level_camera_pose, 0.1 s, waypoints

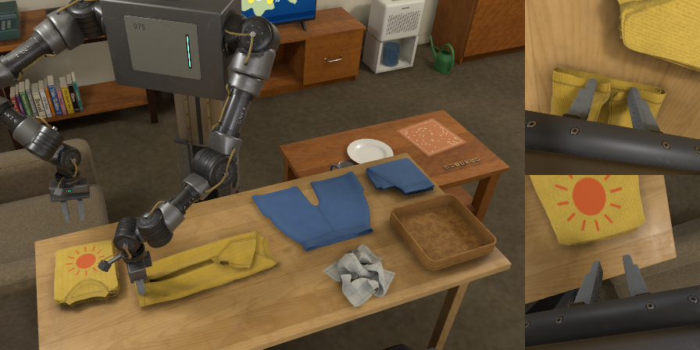R -580 1134 1156, -2 98 -21, -96 -7 -26, 30. L -363 1239 982, 0 100 0, -34 0 94, 45. Base. Camera 2037, 0 64 77, 100 0 0
R355784539498598479404493474030 L409810496500600500466500594045 B500500500

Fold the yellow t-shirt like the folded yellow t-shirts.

R355783539 L409811496500600499466501594045
